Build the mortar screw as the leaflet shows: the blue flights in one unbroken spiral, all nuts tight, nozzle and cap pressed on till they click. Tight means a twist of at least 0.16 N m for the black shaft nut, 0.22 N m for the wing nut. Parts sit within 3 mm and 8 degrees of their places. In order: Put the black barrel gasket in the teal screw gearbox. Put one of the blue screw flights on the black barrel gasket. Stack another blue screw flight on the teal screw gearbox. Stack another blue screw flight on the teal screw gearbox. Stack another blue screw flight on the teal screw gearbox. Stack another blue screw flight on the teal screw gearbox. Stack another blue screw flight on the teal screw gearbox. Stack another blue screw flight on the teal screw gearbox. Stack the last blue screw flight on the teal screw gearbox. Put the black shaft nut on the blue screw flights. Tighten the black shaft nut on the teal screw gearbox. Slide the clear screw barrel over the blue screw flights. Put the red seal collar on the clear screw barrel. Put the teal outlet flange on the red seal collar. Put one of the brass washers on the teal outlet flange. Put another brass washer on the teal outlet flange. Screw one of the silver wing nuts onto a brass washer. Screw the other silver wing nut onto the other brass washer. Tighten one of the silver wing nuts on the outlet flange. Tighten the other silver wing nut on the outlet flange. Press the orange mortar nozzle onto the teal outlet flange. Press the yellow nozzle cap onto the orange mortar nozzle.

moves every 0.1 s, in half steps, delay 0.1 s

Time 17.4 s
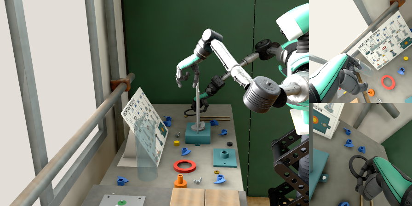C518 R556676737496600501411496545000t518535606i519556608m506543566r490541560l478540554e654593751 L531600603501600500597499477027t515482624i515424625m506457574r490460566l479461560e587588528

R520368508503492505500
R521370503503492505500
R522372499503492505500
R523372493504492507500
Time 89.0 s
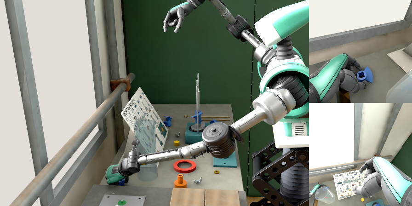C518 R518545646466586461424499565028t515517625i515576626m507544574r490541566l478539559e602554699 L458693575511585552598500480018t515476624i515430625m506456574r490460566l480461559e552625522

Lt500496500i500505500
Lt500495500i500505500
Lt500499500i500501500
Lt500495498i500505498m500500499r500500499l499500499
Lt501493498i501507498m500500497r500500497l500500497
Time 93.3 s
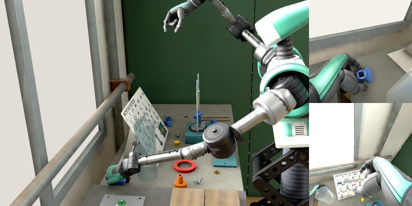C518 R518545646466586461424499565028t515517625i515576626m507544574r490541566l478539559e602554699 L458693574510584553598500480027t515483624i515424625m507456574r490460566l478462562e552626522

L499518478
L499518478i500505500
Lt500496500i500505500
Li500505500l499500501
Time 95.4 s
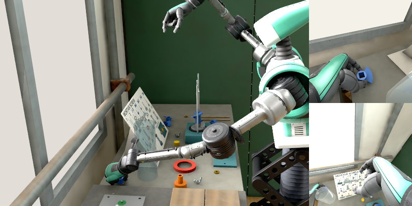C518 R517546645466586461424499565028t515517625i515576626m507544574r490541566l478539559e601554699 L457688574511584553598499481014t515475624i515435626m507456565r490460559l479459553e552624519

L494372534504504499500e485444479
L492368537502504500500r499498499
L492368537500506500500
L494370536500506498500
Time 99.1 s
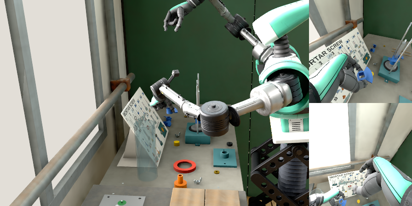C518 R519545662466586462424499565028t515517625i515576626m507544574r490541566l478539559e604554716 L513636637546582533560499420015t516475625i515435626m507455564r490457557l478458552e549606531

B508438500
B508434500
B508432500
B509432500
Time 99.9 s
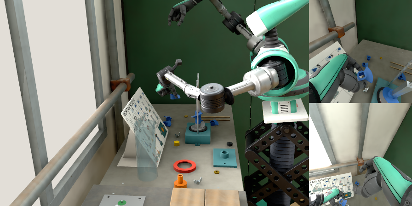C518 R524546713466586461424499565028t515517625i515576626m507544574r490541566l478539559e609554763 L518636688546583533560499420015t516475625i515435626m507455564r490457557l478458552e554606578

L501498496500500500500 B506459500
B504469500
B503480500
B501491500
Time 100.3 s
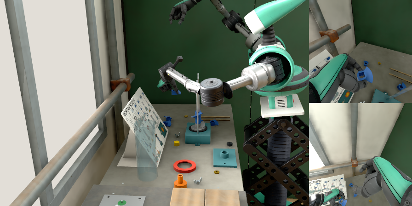C518 R526546729466586461424499565028t515517625i515576626m507544574r490541566l478539559e610554780 L520636704546583533560498420015t516475625i515435626m507455564r490457557l478458552e556606595

Lt500492498
hold
hold
hold
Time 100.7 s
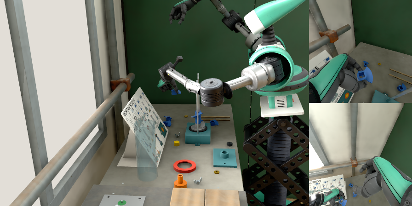C518 R526545729466586462424499565028t515517625i515576626m507544574r490541566l478539559e611554783 L520636704546582533560499420015t515475625i515435626m507455564r490457557l478458552e556606598

hold
hold
hold
hold
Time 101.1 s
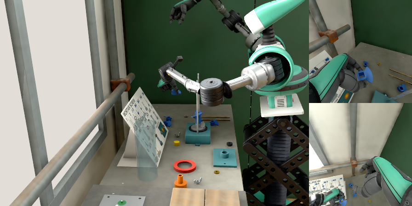C518 R526546730466586462424499565028t515517625i515576626m507544574r490541566l478539559e611554783 L520636705546583533560498420015t515475624i515435626m507455564r490457557l478458552e556606598

hold
hold
L515488494500512500500
L533474484500524500500
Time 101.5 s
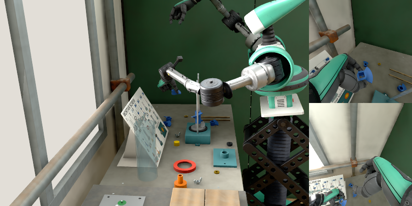C518 R526546729466586462424499565028t515517625i515576626m507544574r490541566l478539559e611554783 L520636704546583533560498420015t515475624i515435626m507455564r490457557l478458552e556606598

L553458473500538500500
L570446465500550500500
L583436460500562500500
L589436459500566498500
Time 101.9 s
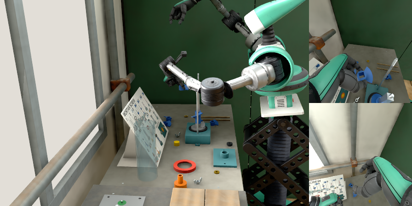C518 R526545729466586462424499565028t515517625i515576626m507544574r490541566l478539559e611554783 L532627698553583519534499406015t515475624i515435626m507455564r490457557l478458552e556605596

L584450462500562498500e494484508
L570470467500552498500
L546500479500534498500
L524520490500516498500
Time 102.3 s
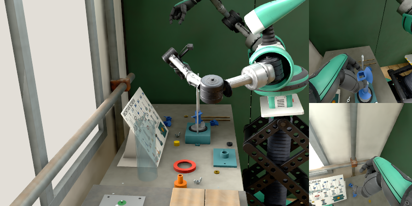C518 R526546729466586462424499565028t515517625i515576626m507544574r490541566l478539559e611554783 L548618689557582497495499400015t515475624i515435626m507455564r490457557l478458552e556603597

L507520496500506498500
hold
hold
hold
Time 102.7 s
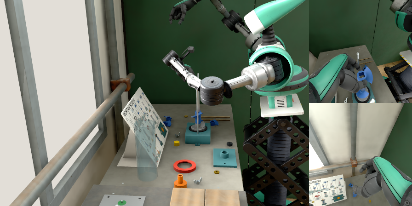C518 R526545729466586462424499565028t515517625i515576626m507544574r490541566l478539559e611554783 L549622689557582494491499400015t515475624i515435626m507455564r490457557l478458552e556605597

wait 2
L502500500
L502504500500500502500
L502506500501500504500
L502506500503500503500
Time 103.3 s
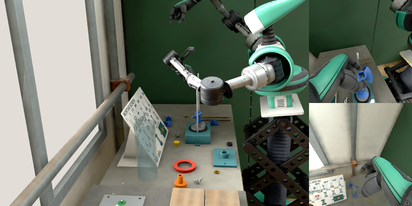C518 R526546729466586462424499565028t515517625i515576626m507544574r490541566l478539559e611554783 L549622689557582494491499400015t515475624i515435626m507455564r490457557l478458552e556605597

L504506499503498503500
L504508501503498503500
L502508501
L500508500
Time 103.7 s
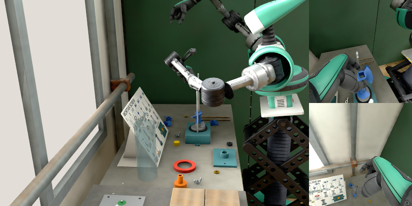C518 R526545729466586462424499565028t515517625i515576626m507544574r490541566l478539559e611554783 L550624689555584496492501400015t515475624i515435626m507455564r490457557l478458552e557605595

L500510500
L500510500
L502510500
L502510500
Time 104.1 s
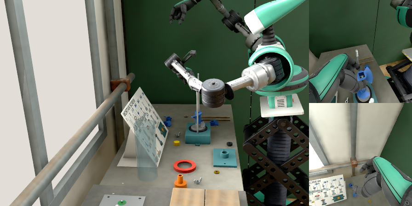C518 R526546729466586462424499565028t515517625i515576626m507544574r490541566l478539559e611554783 L550626689555584496492501400015t515475624i515435626m507455564r490457557l478458552e557607595

L500512500
L500512500
L500510500
L500510500
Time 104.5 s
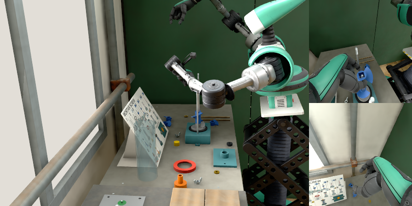C518 R526546729466586462424499565028t515517625i515576626m507544574r490541566l478539559e611554783 L550629689555584496492501400015t515475624i515435626m507455564r490457557l478458552e557608595

L500508500
hold
hold
hold
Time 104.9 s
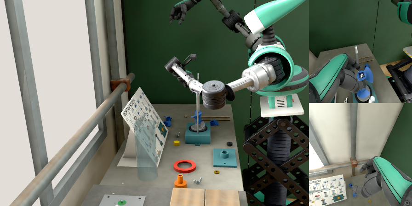C518 R526545729466586462424499565028t515517625i515576626m507544574r490541566l478539559e611554783 L550630689555584496492501400015t515475624i515435626m507455564r490457557l478458552e558608595

L500510500
L500522500
L500540500
L500554498500500502500e507514494
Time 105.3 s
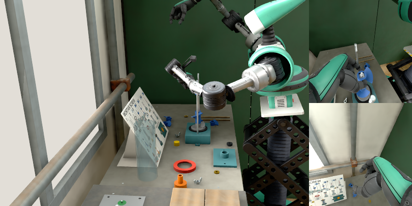C518 R526545729466586462424499565028t515517625i515576626m507544574r490541566l478539559e611554783 L550634689555584496492501400015t515475624i515435626m507455564r490457557l478458552e558610595

L500562498e509516494
L500564500e508520498
L498562500e506522501
L500562500e506522501
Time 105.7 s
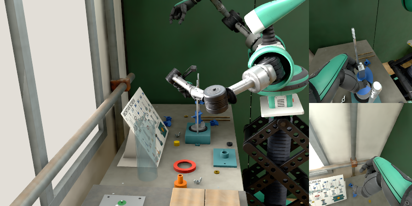C518 R526545729466586462424499565028t515517625i515576626m507544574r490541566l478539559e611554783 L550646689554584496492501400015t515475624i515435626m507455564r490457557l478458552e560613594

L500544500
L500528500
L500514500
L500508500
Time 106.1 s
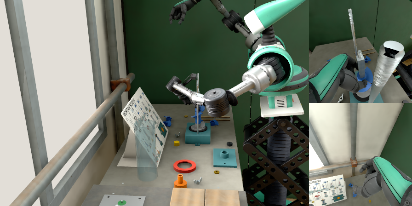C518 R526545729466586462424499565028t515517625i515576626m507544574r490541566l478539559e610554783 L550655688554584496492501400015t515475624i515435626m507455564r490457557l478458552e561616594

hold
hold
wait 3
L498496500
hold
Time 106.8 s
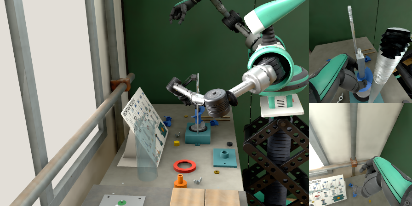C518 R526545729466586462424499565028t515517625i515576626m507544574r490541566l478539559e610554783 L550655688554584496492501400015t515475624i515435626m507455564r490457557l478458552e561617594

hold
hold
R496522501 L500500502t500496499i500504499
R492546502 Lt500501500i500501500
R488576503500498500500 Li500499500
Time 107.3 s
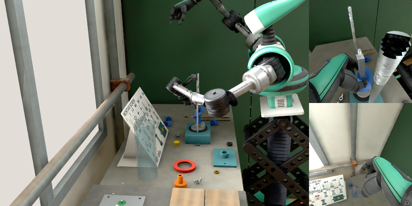C518 R526547729466586462424499565028t515517625i515576626m507544574r490541566l478539559e611555783 L550655689554584497492501400015t515475624i515435626m507455564r490457557l478458552e561617594

R484596504500496500500 L498498500t500501500i500498500
R482614504e510548535 Lt500502500i500497500
R481624505500496500500e512548532 L500494500t500503500i500497500
R481628505e508548527 L502480500t500507500i500491500m500501504r500500502l500501502
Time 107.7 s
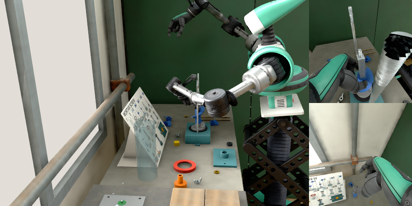C518 R522566730467586461423499564028t515517625i515576626m507544574r490541566l478539559e611563789 L550655689554584497492501400018t515477625i515433626m507455564r490457557l478458552e561617594

R481630505500496500500e503552522 L502460500t500505500i500493500m500500506l501503503
R481628505e505552521 L500434500t500502500m499500506r501503504l501502504
R481630506500498500500e502550516 L500412500m499500506r500501504l500500502
R483630506500496500500e501550512 L500392500l500500502
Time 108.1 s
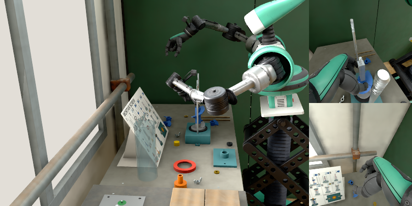C518 R518592731468586460421499561028t515517625i515576626m507544574r490541566l478539559e613574794 L550647689554584497492501400027t515483625i515425626m507455569r490458560l478461555e560614594

R481628505e498546509 L498380499m500501503r500500502l500500502
R481626505500496500500e492544502 L491378498500494500500r500500502
R481630505e490548500 L478400493500484498500r500500502l501500502
R481630505500498500500e489548498 L443456482500460498500m500500501r500500502
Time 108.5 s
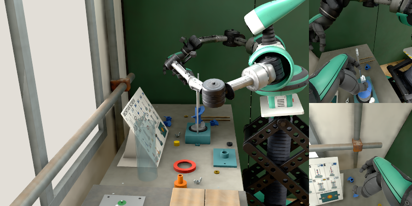C518 R514619732469586460420499559028t515517625i515576626m507544574r490541566l478539559e612583796 L549624689554584497493501400026t515482625i515425626m506457574r490459563l478461557e557605595

R480630503500498500500e487550495 L412518473501438498500l501500502
R480628503500498502500e486550491 L398556468500428500500r500501501
R481628505500498502500e482554486 L401564470500428500500r500501501
R481626506500498502500e482550484 L412558475500436502500
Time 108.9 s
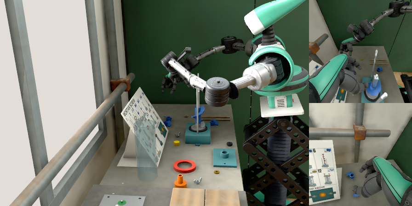C518 R510646733470586459418499558028t515517625i515576626m507544574r490541566l478539559e609594794 L534623685552584517530501405026t515482625i515425626m506457574r490459565l479461559e561603587

R483622506500498500500e481552480 L427552478500446502500
R484606504500498500500e483548479 L443540484500458502500
R488588503e487542480 L458528487500468502500
R493564504500500502500e491532486 L478518493498482500500
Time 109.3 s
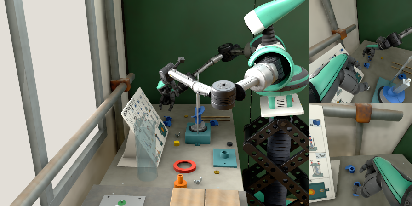C518 R506671734472586458417500556028t515517625i515576626m507544574r490541566l478539559e605604790 L518633682541584535564501423026t515482625i515425626m506457574r490460566l479461560e565605581

R497542503
R498522500 L500502502500498500500
hold
hold
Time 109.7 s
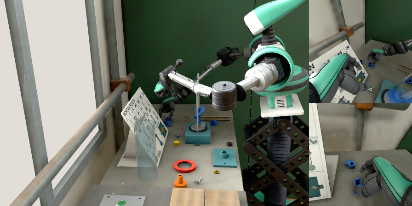C518 R505681734471586458417499555028t515517625i515576626m507544574r490541566l478539559e604609788 L514635681538584538570500429026t515482625i515425626m506457574r490460566l479461560e566605580

hold
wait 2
L502502500
hold
hold
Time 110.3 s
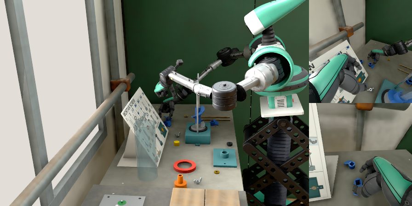C518 R505681734471586458417499556028t515517625i515576626m507544574r490541566l478539559e604609788 L515636681538584538570501429026t515482625i515425626m506457574r490460566l479461560e566605580

hold
R502506500500496500500
R502516500500494500500
R502530501
R500538500
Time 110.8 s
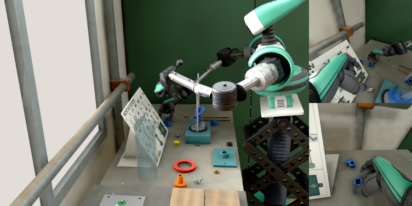C518 R505684734472586458415499553028t515517625i515576626m507544574r490541566l478539559e604611788 L515636681538584538570501429026t515482625i515425626m506457574r490460566l479461560e566605580

R500534500
R500522500
R502512500
hold
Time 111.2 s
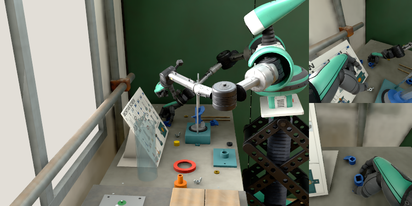C518 R505690734472586457415499553028t515517625i515576626m507544574r490541566l478539559e603613786 L515636681538584538570501429026t515482625i515425626m506457574r490460566l479461560e566605580

hold
Rt500503500i500497500
Rt500506500i500495500
Ri500495500
Rt500505500i500495500
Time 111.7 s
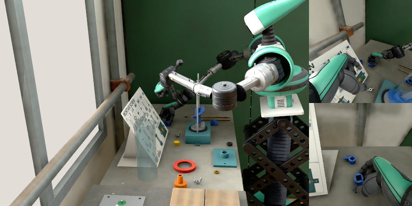C518 R505690734472586457415499553023t515521625i515573626m507544574r490541566l478539559e603614786 L515636681538584538570501429026t515482625i515425626m506457574r490460566l479461560e566605580

Rt500505500i500495500
Rt500505500i500495500
Rt500505500i500494500
Rt500501500i500498500
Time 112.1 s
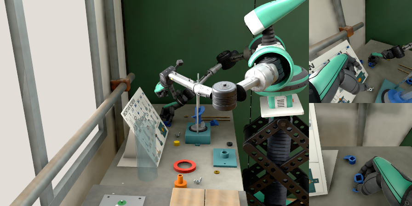C518 R505690734472586457415499553015t516526625i515568626m507544574r490541566l478539559e603614786 L515636681538584538570501429026t515482625i515425626m506457574r490460566l479461560e566605580

Rt500505498i501494498m500500499r500500499l501501499
Rt500508498i501492498m500500497r500500497l501500497
Ri501493498
Rt500509498i500492498m500500497r500500497l501500497
R500498500m500500497r500500497l501500497
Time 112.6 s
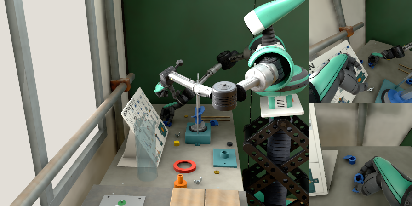C518 R505690734472586457415499553014t515526624i515567625m507544571r490541563l479539557e603614786 L515636681538584538570501429026t515482625i515425626m506457574r490460566l479461560e566605580

Ri501492498m500500497
Rm500500497r500500497l500501498
R500494500
R500476498500498500500m500500497r500501498l500501499
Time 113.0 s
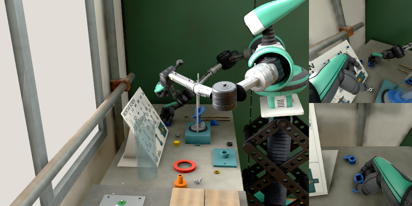C518 R505690734472586457415499553014t515527624i515567625m507544568r490540560l479539554e603614786 L515636681538584538570501429026t515482625i515425626m506457574r490460566l479461560e566605580

R500452498e500468510
R500422492500490500500t502508498m500501498r500501498l500501499e502450516
R502398483500482500500e505434521
R502380475500474500500e505428519
